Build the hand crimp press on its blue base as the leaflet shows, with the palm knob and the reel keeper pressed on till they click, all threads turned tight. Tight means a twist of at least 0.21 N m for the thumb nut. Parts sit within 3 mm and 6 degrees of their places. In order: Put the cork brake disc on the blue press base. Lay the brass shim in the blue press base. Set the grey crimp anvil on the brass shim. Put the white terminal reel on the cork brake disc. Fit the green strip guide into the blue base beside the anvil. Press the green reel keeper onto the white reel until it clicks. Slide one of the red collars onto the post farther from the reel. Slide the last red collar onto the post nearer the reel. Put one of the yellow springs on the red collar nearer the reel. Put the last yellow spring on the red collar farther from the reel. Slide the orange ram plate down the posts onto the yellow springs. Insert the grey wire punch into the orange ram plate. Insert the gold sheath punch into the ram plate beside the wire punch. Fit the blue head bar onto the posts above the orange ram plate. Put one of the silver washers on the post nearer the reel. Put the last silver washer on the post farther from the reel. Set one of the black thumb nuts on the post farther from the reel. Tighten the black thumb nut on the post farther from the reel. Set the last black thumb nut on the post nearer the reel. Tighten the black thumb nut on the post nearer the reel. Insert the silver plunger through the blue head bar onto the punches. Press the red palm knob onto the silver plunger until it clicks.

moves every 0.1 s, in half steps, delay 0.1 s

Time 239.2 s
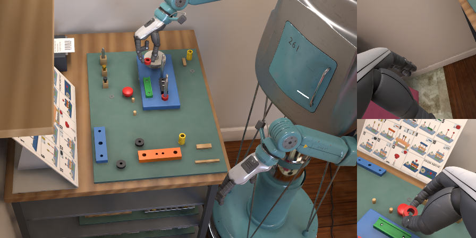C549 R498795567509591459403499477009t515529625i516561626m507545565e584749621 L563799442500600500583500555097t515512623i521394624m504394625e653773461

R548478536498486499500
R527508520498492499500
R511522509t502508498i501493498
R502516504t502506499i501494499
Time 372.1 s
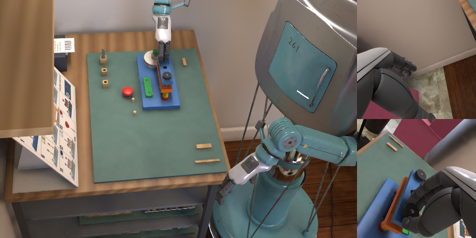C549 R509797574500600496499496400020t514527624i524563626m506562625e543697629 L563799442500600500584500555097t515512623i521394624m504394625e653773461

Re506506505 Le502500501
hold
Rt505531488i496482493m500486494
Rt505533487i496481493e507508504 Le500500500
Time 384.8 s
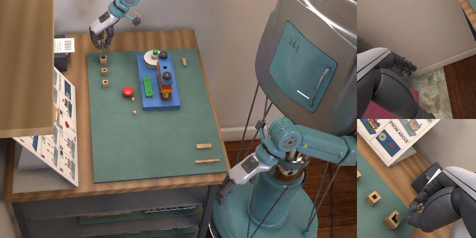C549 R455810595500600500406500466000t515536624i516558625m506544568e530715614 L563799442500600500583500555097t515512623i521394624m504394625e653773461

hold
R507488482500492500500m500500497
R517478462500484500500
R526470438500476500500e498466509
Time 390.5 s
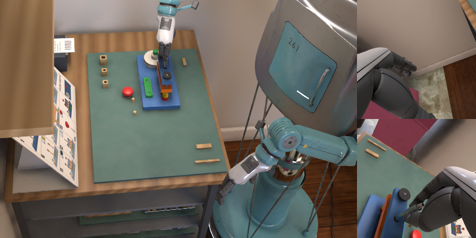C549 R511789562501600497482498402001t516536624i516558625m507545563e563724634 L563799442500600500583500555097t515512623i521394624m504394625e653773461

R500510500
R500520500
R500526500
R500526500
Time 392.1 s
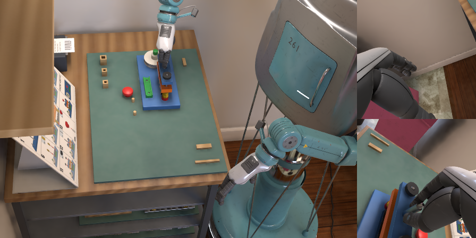C549 R511796562500600498482498402004t516533624i516560625m507545563e562725633 L563799442500600500583500555097t515512623i521394624m504394625e653773461

Rt500494500i500505500m500498503
Ri499505500m500497505
Rt499496500m500499507
hold
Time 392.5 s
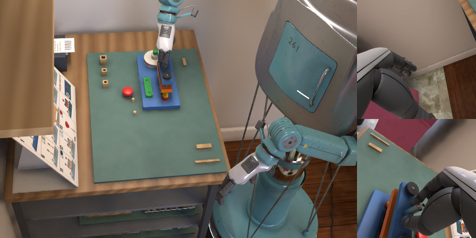C549 R511796562500600498482498402010t516528624i516565625m507542567e562725633 L563799442500600500583500555097t515512623i521394624m504394625e653773461

R500488500i500501500m500500503
R500468500m500500502
R490456499m500500502
R473460495m499501503
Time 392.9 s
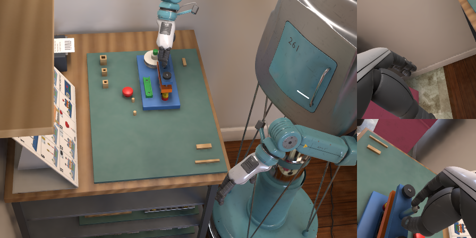C549 R511792562500600498482498402012t515527624i515566625m507543571e562724633 L563799442500600500583500555097t515512623i521394624m504394625e653773461

R452490491m500500502
R440534491m500500502
R436558493499500502500m500501502
R441558495
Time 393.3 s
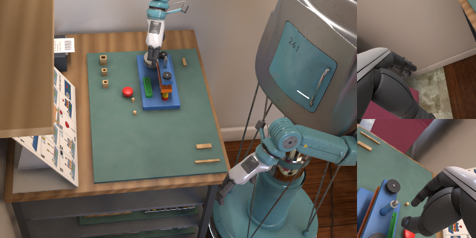C549 R501793561501600498482498402012t515527624i515566625m507543573e554722631 L563799442500600500583500555097t515512623i521394624m504394625e653773461

R455546494
R470534493
R483520496
R493508499
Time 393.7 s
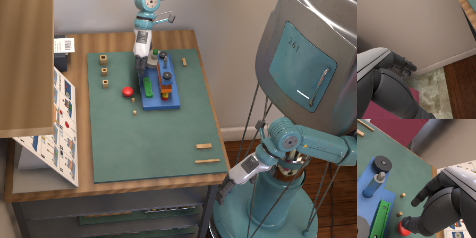C549 R492802559500600497482497402013t515527624i515566625m506544575e549732623 L563799442500600500583500555097t515512623i521394624m504394625e653773461

hold
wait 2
Rt500496501i500506501m500500504
Rt499484502i501517502m499504521
Rt500470501i504530501m498526543
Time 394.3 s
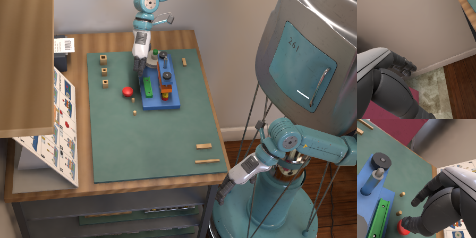C549 R492802559500600497482497402014t515527625i515567626m506544575e549732623 L563799442500600500583500555097t515512623i521394624m504394625e653773461

Rt500468499i506529499m497553545
Rt501474496i506521497m500553529
Rt500486497i505512497m502536509
Rm503519500
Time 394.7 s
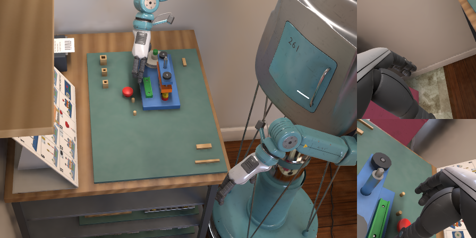C549 R492802559500600497482497402091t515492624i521601626m504593625e549732623 L563799442500600500583500555097t515512623i521394624m504394625e653773461

hold
hold
R481520497t500503501i501494501m500496500
R463540495t500509501i500488501m500489500
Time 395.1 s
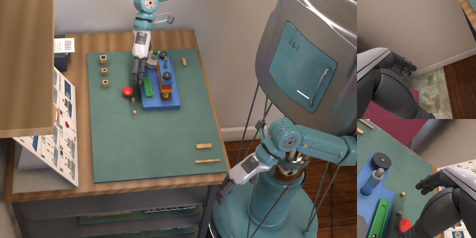C549 R492802559500600497482497402096t515488623i523606624m507605625e549732623 L563799442500600500583500555097t515512623i521394624m504394625e653773461

R450558491499500502500t500514501i500485501m500487500
R445564490t500513500i500488500m500487500
R461560493t500511500i500489500m500488500
R480548496t500511500i500496500m500489500
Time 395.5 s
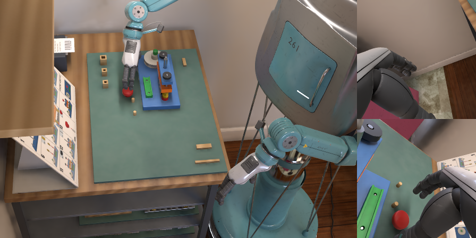C549 R482813558499600496482496402076t515501625i524590626m506593625e545742611 L563799442500600500583500555097t515512623i521394624m504394625e653773461

R494528500t500507500i500495500m500495500
R500510500t500505500i500497500m500497500
Rt500503500
R500500500500500500500t500501500
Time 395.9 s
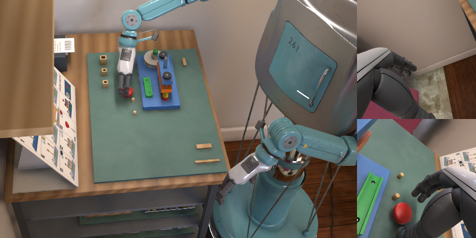C549 R480820557499600497482497402058t515510624i524584625m506583625e543746605 L563799442500600500583500555097t515512623i521394624m504394625e653773461

Rt500502500i500499500m500498500
Rt500506500i500496500m500496500
R500506497t500504500i500495500m500495500
R502518491t500504500i500495500m500495500
R502528491t500504500i500495500m500495500
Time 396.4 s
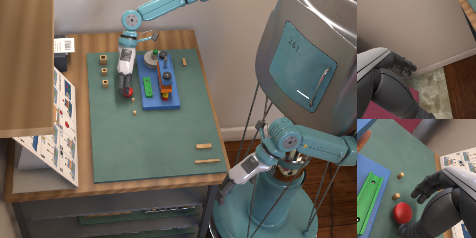C549 R480820557499600497482497402049t515515624i523580626m506579625e543746605 L563799442500600500583500555097t515512623i521394624m504394625e653773461

R502532494i500495500m500495500
R501524498t500504500i500495500m500495500
Rt500504500i500495500m500495500
Rt500504500i500495500m500495500
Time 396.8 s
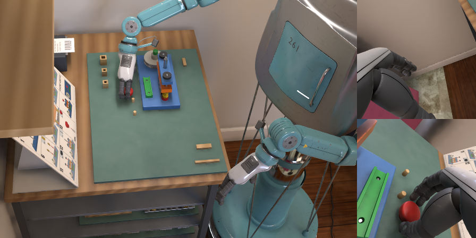C549 R480826556499600497482496402039t515519624i523573626m506573625e543749601 L563799442500600500583500555097t515512623i521394624m504394625e653773461

Rt500504500i500495500m500495500
Rt500505500i500494500m500495500
Rt500506499i500497499m500498499
Rt501520495i499491497m500492497
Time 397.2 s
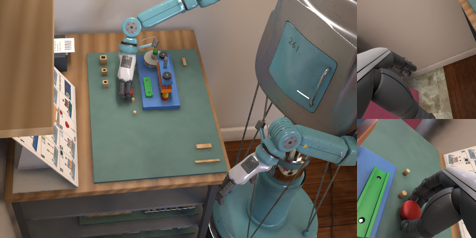C549 R480826556499600497482497402032t515522625i524569626m506568626e543749601 L563799442500600500583500555097t515512623i521394624m504394625e653773461

Rt503533488i498485495m499487494
Rt504536486i498483494m499484493
R500496500t504535486i498481494m499482493
R500476500t504534487
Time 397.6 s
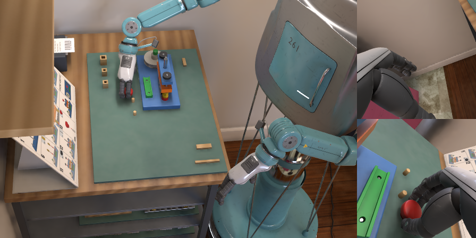C549 R480826556499600497482497402028t515525624i524568625m506568625e543749601 L563799442500600500583500555097t515512623i521394624m504394625e653773461

R499450502
R500424500
R504406501
R520400504
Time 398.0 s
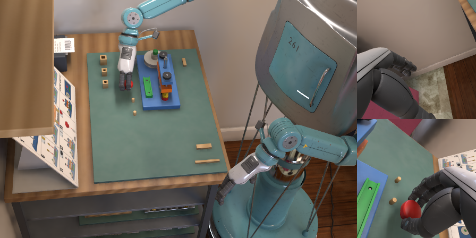C549 R480814556499600497482497402028t515525624i525568625m506568625e543745607 L563799442500600500583500555097t515512623i521394624m504394625e653773461

R538404508e513430571
R558418512
R571428513
R578438511e540438558
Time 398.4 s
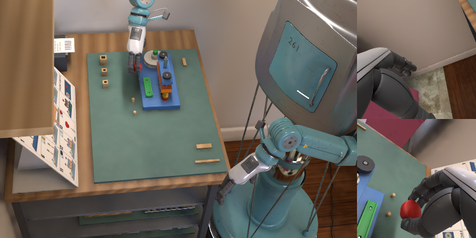C549 R489795558499600497482497402028t515525624i525568625m506568625e546731622 L563799442500600500584500555097t515512623i521394624m504394625e653773461

R576442509e562486542
R572444514500500497500e575514532
R568444518e577516526
R554468517e557510517
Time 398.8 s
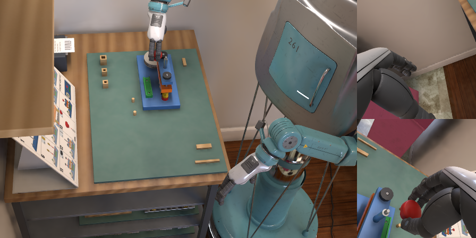C549 R505782560499600497482497402028t515525624i525568625m506568625e558724632 L563799442500600500583500555097t515512623i521394624m504394625e653773461

R532504509e532510506
R512520505501500498500
R502512501
hold
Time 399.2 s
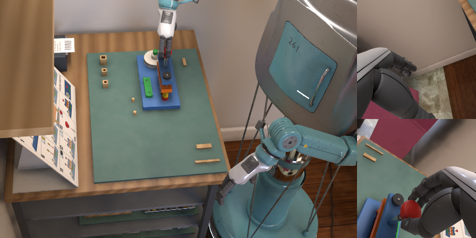C549 R511782562500600497482497402028t515525624i525568625m506568625e566726634 L563799442500600500583500555097t515512623i521394624m504394625e653773461

hold
R499502502
R499506502500500497500
R499508502
R502510501
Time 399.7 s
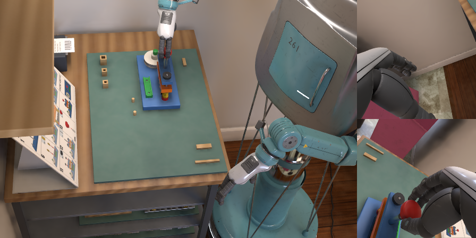C549 R511783562501600497482498402028t515525624i525568625m506568625e565726634 L563799442500600500583500555097t515512623i521394624m504394625e653773461

R502514501
R500514500
R500508500t505535486
hold
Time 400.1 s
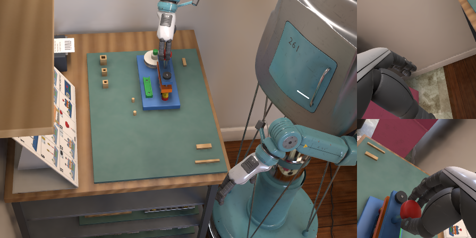C549 R511785562501600497482498402028t515525624i525568625m506568625e565727633 L563799442500600500583500555097t515512623i521394624m504394625e653773461

hold
R500500500
hold
R499508502
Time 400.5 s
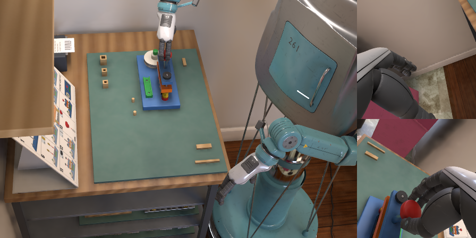C549 R511785562501600497482498402028t516525624i525568625m506568625e566727633 L563799442500600500583500555097t515512623i521394624m504394625e653773461

R499518502
R500526503
R502532504
R503532505
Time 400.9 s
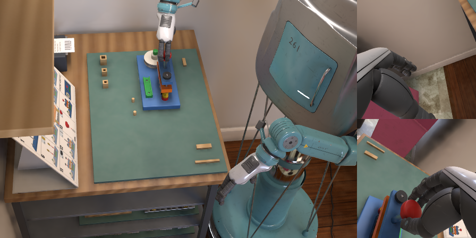C549 R511786562500600497482497402028t516524624i525568625m506568625e565727633 L563799442500600500583500555097t515512623i521394624m504394625e653773461

hold
hold
R503520505
R503510503
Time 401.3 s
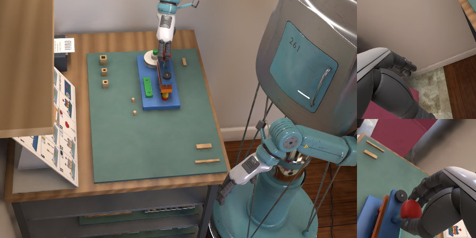C549 R511786562500600497482497402028t516524624i525568625m506567624e565727633 L563799442500600500583500555097t515512623i521394624m504394625e653773461

R502504501
R502500501
hold
hold
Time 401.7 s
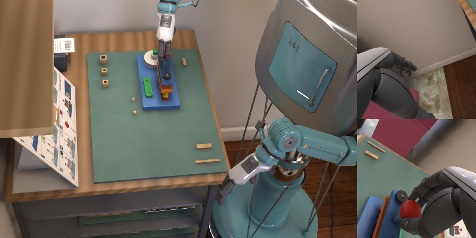C549 R511786562501600497482498402028t516524624i525568625m506567625e565727633 L563799442500600500583500555097t515512623i521394624m504394625e653773461

hold
Rt501519495i498491498m500492497
Rt499500500i500499500m500499500
Rt500499500i500501500m500501500
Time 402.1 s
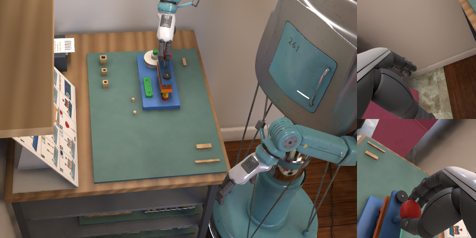C549 R511786562501600497482497402029t516524624i524568625m506568625e565727633 L563799442500600500583500555097t515512623i521394624m504394625e653773461

Rt500499500i500502500m500501500
Rt500499500i500502500m500502500
Rt500498500i500503500m500503500
Rt500492500i500508500m500509500
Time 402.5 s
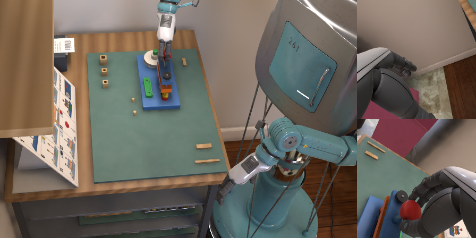C549 R511786562501600497482498402034t515521624i525570625m506569625e565727633 L563799442500600500583500555097t515512623i521394624m504394625e653773461

Rt500488500i500512500m500514500
Rt500491500m500510500
Rt500496500i499505500
hold
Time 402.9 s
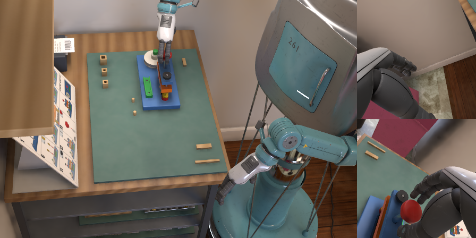C549 R511786562501600497482498402055t515512624i525581625m506581625e565727633 L563799442500600500583500555097t515512623i521394624m504394625e653773461

hold
R500488500
R500468500
R499448507
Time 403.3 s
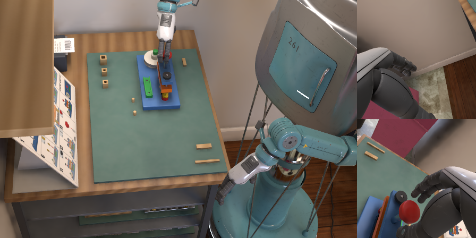C549 R511783562501600497482497402056t515511624i524582625m506582625e566727633 L563799442500600500583500555097t515512623i521394624m504394625e653773461

R496434520
R492442543
R486466572
R483486588e529502506
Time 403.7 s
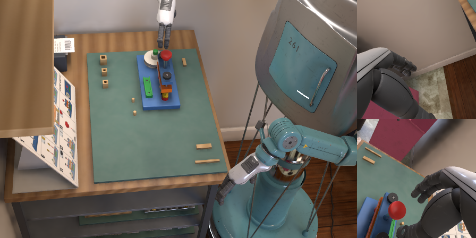C549 R510772569501600497482497402056t515511624i524582625m506582625e568726635 L563799442500600500583500555097t515512623i521394624m504394625e653773461

R482496590e523498507
R484498578
R488498558
R493498536
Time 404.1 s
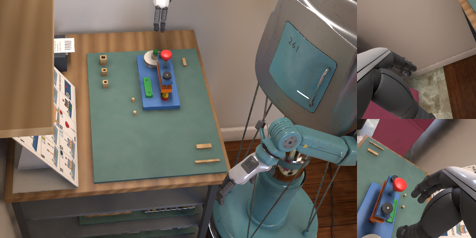C549 R506771586501600497482497402056t515511624i524582625m506582625e573726636 L563799442500600500583500555097t515512623i521394624m504394625e653773461

R496500517
hold
hold
hold
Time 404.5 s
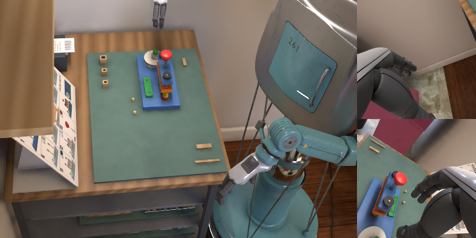C549 R506771589501600497482497402056t515511624i524582625m506582625e573726636 L563799442500600500583500555097t515512623i521394624m504394625e653773461

hold
hold
hold
hold
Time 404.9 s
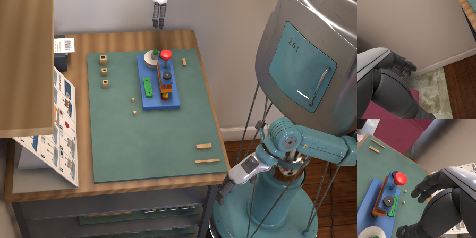C549 R506771589501600497482498402056t515511624i524582625m506582625e573726636 L563799442500600500583500555097t515512623i521394624m504394625e653773461

hold
hold
hold
hold
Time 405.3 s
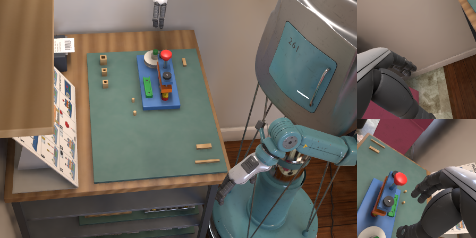C549 R506771589501600497482498402056t515511624i524582625m506582625e573726636 L563799442500600500583500555097t515512623i521394624m504394625e653773461

done
